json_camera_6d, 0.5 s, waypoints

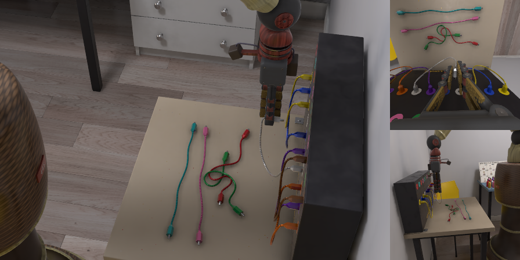R 165 -35 1314, 3 69 72, 16 -71 68, 12. Camera 1878, -1 -69 -73
{"arm": {"position": [0.165, -0.035, 1.314], "rotation": [-0.987, -0.095, 0.132, 0.160, -0.713, 0.683], "gripper": 0.012}}

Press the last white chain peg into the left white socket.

{"arm": {"position": [0.209, -0.036, 1.322], "rotation": [-0.987, -0.089, 0.136, 0.159, -0.718, 0.678], "gripper": 0.000}}
